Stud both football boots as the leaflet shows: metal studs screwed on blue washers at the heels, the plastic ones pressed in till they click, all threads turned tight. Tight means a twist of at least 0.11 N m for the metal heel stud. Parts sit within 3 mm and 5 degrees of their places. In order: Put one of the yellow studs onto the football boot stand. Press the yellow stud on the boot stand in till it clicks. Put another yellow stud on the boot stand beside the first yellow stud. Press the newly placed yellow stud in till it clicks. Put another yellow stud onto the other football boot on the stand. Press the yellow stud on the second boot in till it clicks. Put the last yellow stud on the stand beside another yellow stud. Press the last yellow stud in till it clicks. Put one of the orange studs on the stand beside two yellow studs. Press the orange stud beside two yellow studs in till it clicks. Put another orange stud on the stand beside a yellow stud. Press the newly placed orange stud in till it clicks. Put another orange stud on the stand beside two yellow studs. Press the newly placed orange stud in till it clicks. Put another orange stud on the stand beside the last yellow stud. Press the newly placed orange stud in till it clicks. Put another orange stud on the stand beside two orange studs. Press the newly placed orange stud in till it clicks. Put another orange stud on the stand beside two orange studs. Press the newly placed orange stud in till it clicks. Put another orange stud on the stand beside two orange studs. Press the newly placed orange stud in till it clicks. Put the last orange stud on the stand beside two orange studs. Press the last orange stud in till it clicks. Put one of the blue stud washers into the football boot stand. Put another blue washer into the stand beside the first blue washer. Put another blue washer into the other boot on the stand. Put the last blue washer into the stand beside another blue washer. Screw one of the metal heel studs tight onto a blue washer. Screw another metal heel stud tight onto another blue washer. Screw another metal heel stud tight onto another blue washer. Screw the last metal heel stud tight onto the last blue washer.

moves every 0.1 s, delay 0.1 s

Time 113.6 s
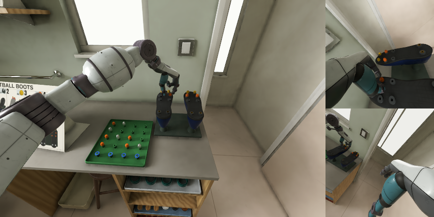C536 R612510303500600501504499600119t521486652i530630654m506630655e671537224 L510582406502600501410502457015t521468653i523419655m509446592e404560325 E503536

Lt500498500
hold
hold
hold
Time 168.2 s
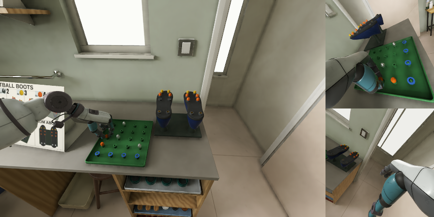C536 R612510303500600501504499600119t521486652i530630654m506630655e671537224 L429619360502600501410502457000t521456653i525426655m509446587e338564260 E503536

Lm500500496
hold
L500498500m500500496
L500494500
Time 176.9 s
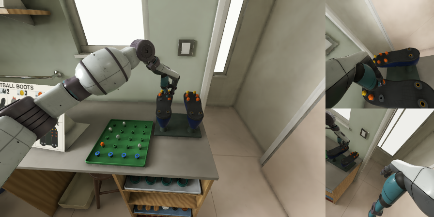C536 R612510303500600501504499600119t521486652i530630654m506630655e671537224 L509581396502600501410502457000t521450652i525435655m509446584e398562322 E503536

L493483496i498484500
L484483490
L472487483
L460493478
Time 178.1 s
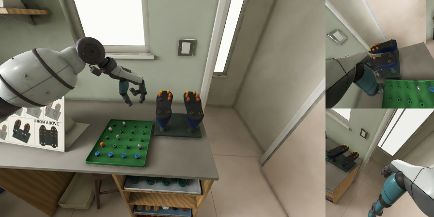C536 R612510303500600501504499600119t521486652i530630654m506630655e671537224 L469576373502600502410502457015t522466654i523418655m509445593e361561296 E503536

L459529476e467502457
L459530476e469501456
L459529477
L459529476
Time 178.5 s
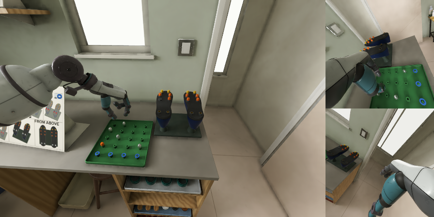C536 R612510303500600501504499600119t521486652i530630654m506630655e671537224 L450589361502600502410502457015t522466654i523418655m509445593e347561278 E503536

L460528477
L462529478
L468527481
L476525486
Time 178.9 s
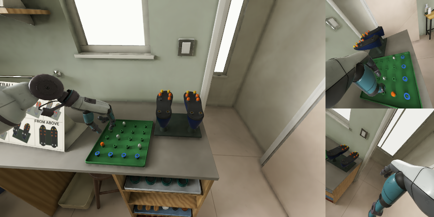C536 R612510303500600501504499600119t521486652i530630654m506630655e671537224 L435600353502600501410502457015t522466654i523418655m509445593e337559259 E503536

L485522492
L493519496
L498515499
L500511500
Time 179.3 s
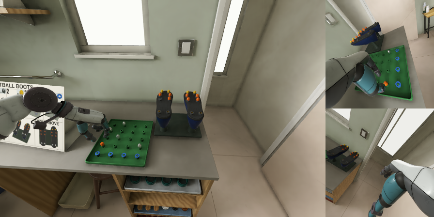C536 R612510303500600501504499600119t521486652i530630654m506630655e671537224 L428610348502600501410502457015t522466654i523418655m509445593e333557251 E503536

L500506500
hold
hold
hold
hold
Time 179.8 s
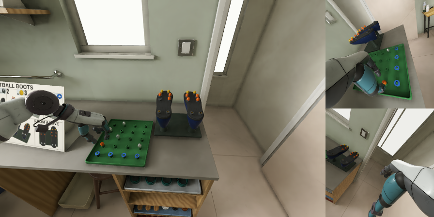C536 R612510303500600501504499600119t521486652i530630654m506630655e671537224 L428612348502600501410502457015t522466654i523418655m509445593e333558251 E503536

hold
L500507500t500498500i500502501
L500514500t500493498i500505499m500500499
L500516500t500498500i500501500m499500500
L500513500i500500499
L500509500i500499501e500499500
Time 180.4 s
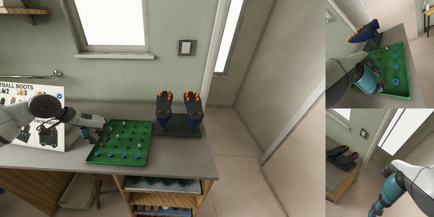C536 R612510303500600501504499600119t521486652i530630654m506630655e671537224 L428616348502600501410502457009t522462653i523421654m509445593e334559251 E503536

L500506500e500499500
L500502500e500499500
Le500500500
hold
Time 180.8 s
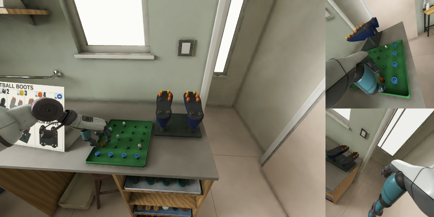C536 R612510303500600501504499600119t521486652i530630654m506630655e671537224 L428619349502600501410502457012t522464654i523420655m508445593e334559251 E503536

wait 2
Lt500495500i501505500
Lt500494500i501507500
Lt500494500i501507500
Lt499495500i500507500
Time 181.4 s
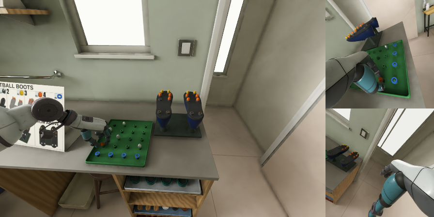C536 R612510303500600501504499600119t521486652i530630654m506630655e671537224 L428619348502600501410502457006t522461654i524424656m508445593e334559251 E503536

Lt500497499i500505499
Lt501491497i502510496m501501497
L500501500t502484495i503516494m501501496
Lt502483495i503517494
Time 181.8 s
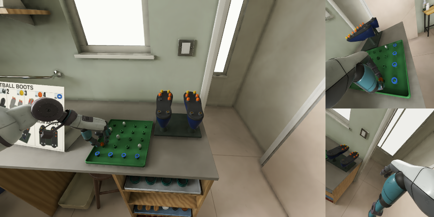C536 R612510303500600501504499600119t521486652i530630654m506630655e671537224 L428619348502600501410502457003t521459654i524427656m508445592e334559251 E503536

Lt502483495m500500496
Li502517494m500500496
Lm500500496
Lm500500496
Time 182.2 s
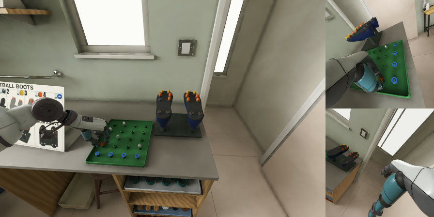C536 R612510303500600501504499600119t521486652i530630654m506630655e671537224 L428619348502600501410502457001t521458653i524428655m509446587e334559251 E503536

hold
Lm500500496
L500498500
L500494500m500499497
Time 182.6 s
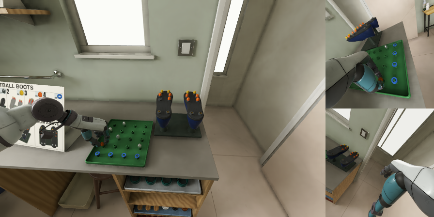C536 R612510303500600501504499600119t521486652i530630654m506630655e671537224 L428619348502600501410502457001t521458653i524428655m509446583e334559251 E503536

L500489500
L501485501
L505479504
L512471508
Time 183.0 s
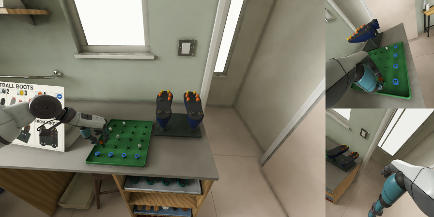C536 R612510303500600501504499600119t521486652i530630654m506630655e671537224 L428616348502600501410502457002t521458653i524428655m509445580e334558251 E503536

L521466515
L530467522e516507537
L537468526
L540468528
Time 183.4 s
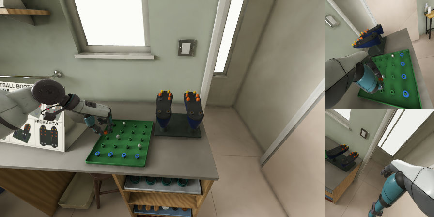C536 R612510303500600501504499600119t521486652i530630654m506630655e671537224 L436602354502600501410502457002t521458653i524428655m509445580e338560261 E503536

L539469528
L539469527
L539469527
L539468527e532494543
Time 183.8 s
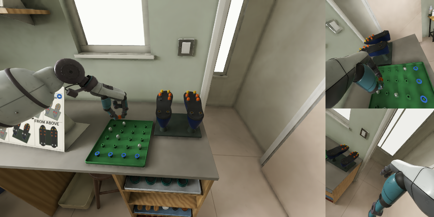C536 R612510303500600501504499600119t521486652i530630654m506630655e671537224 L452589366502600500410502457002t521458653i524428655m509445580e349563280 E503536

L540470528t504483494m500499499e534491542
L541472528e536492540
L542479529e539493539
L544487531e541494537
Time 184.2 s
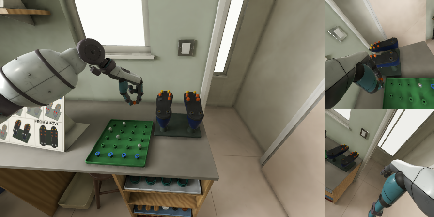C536 R612510303500600501504499600119t521486652i530630654m506630655e671537224 L467578376502600500410501457002t521458653i524428655m509444579e364561299 E503536

L545496532e542496534
L545502531e542498530
L539507527
L530513520
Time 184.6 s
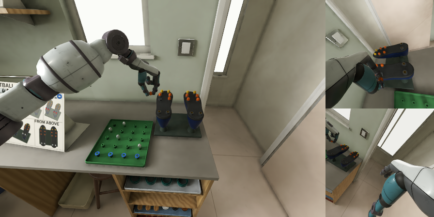C536 R612510303500600501504499600119t521486652i530630654m506630655e671537224 L487574390501600500410501457002t522458653i524428655m509444579e381558313 E503536

L518517513
L507519506
L501517502
L499512500
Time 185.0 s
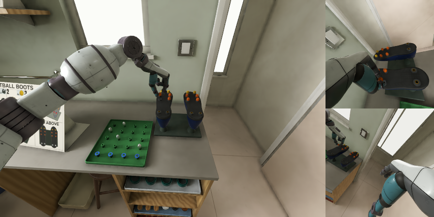C536 R612510303500600501504499600119t521486652i530630654m506630655e671537224 L496580397501600500410501457002t522458653i524428655m509444579e390561318 E503536

L500507500
hold
hold
hold
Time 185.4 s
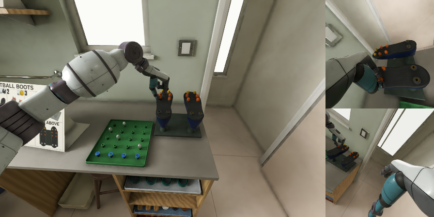C536 R612510303500600501504499600119t521486652i530630654m506630655e671537224 L496583397502600501410502457002t522458653i524428655m509444579e390563317 E503536

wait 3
L500501500
L499502500
L499504500
L500504500
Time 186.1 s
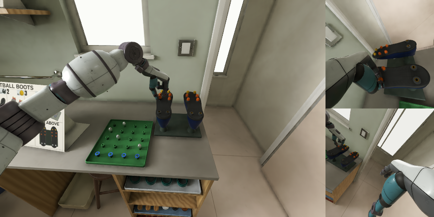C536 R612510303500600501504499600119t521486652i530630654m506630655e671537224 L496583397502600501410502457002t522458653i524428655m509444579e389563317 E503536

L500504500
hold
hold
Lt502488497i502513496
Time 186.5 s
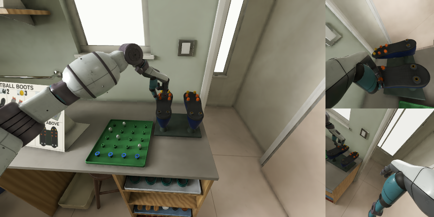C536 R612510303500600501504499600119t521486652i530630654m506630655e671537224 L496585397502600501410502457002t522458653i524428655m509444579e389564317 E503536

Lt501496499i501504499
Lt500501500i500499500
hold
hold
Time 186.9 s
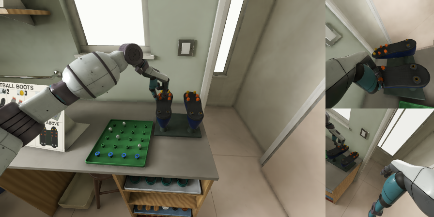C536 R612510303500600501504499600119t521486652i530630654m506630655e671537224 L496585397502600501410502457004t521459653i524427655m509444579e389564317 E503536

Lt501500500i500499500
Lt500503500i499497500
Lt500506500i499492500m500502503
Lt500506500i499492500m500501504
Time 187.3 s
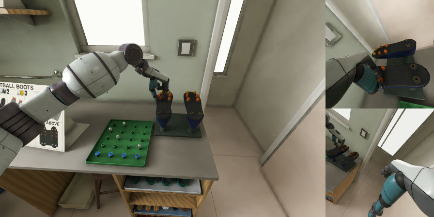C536 R612510303500600501504499600119t521486652i530630654m506630655e671537224 L496585397502600501410502457005t521460653i524426655m509444579e389564317 E503536

L500501500t500502500i499492500m500501509
Lm500499506
Li499496500m500500504
L500499500i499498500m500500503
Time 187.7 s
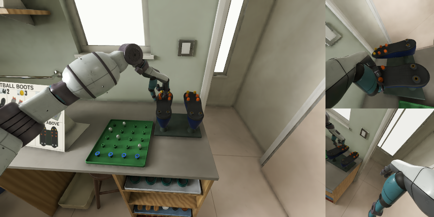C536 R612510303500600501504499600119t521486652i530630654m506630655e671537224 L496585397502600501410502457013t521465653i523418655m509445587e389564317 E503536

L500496500
L500491500i500501500m499500503
L501488500i500503500m499500503
L501488501
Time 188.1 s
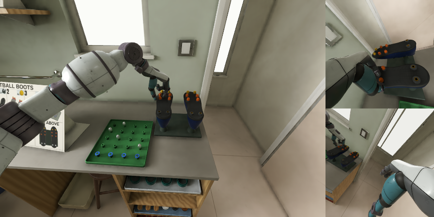C536 R612510303500600501504499600119t521486652i530630654m506630655e671537224 L496583397502600501410502457014t521464653i523416655m509445590e389563317 E503536

L501493501i500503500m500500502
hold
Li500501500
hold
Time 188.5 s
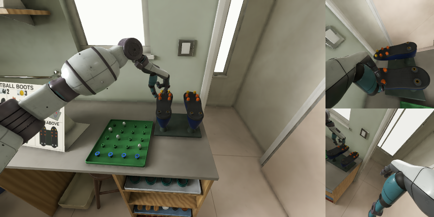C536 R612510303500600501504499600119t521486652i530630654m506630655e671537224 L496580397502600501410502457012t521464653i523420655m508446593e390562318 E503536

Lt500499500i500502500
Lt500495500i501505500
hold
Lt500496500i501505500
Lt500496500i500505500
Lt500496500i500505500
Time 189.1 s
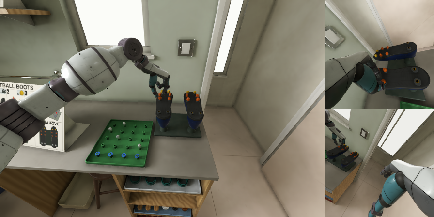C536 R612510303500600501504499600119t521486652i530630654m506630655e671537224 L496580397502600501410502457005t521460653i524424655m508446593e390562318 E503536

Lt500496500i500505500
Lt500496500i501505500
Lt500496500i501505500
Lt500496500i501504500
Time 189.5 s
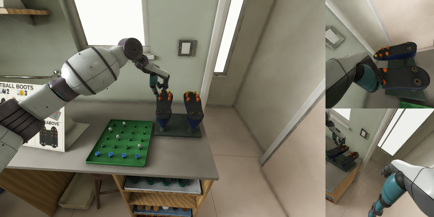C536 R612510303500600501504499600119t521486652i530630654m506630655e671537224 L496580397502600501410502457000t522455653i524431655m508446593e390562318 E503536

Lt500496500i500503500
L500503499
L500506499t500493498i501508498m500500499e497499499
L500508500t501485495i503516495m500500496
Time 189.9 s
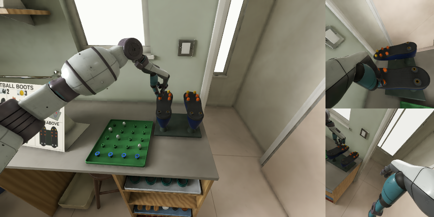C536 R612510303500600501504499600119t521486652i530630654m506630655e671537224 L496580397502600501410502457000t522452654i525434656m508446593e390562318 E503536

L499510500t502478492i504522491
L499512500t503475490i505526489m500500496
L499514501t503476490i504525489m500500496
Lt503478491i504523490m500500496
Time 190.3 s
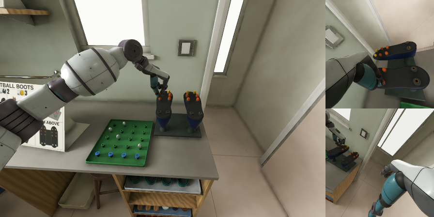C536 R612510303500600501504499600119t521486652i530630654m506630655e671537224 L497581397502600501410502457000t521450653i525436655m508445589e389562318 E503536

Lt503482494i503518493m500500496
Lt503478491i504523490m500500496
Lt503476490i504524489m500500496
L499512501t503478492i504522491
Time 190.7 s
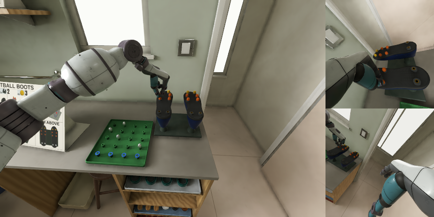C535 R612510303500600501504499600119t521486652i530630654m506630655e671537225 L497581397502600502410503457000t520450653i525436655m508445583e389562318 E503536

L499506501t503488495i502512495m500500501
L499498500t501506499i498490501m500500507
L500491501t501520501i498487499m500499509
L500485500i497481500m500499508
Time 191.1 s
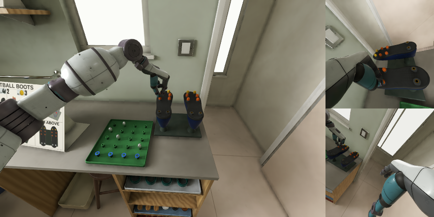C536 R612510303500600501504499600119t521486652i530630654m506630655e671537224 L496581397502600501410502457000t521450652i525434655m508446584e389561318 E503536

L500481500t500514501i498485500m500500506
L500482499m500500502
L500486500m500501501
L500491500
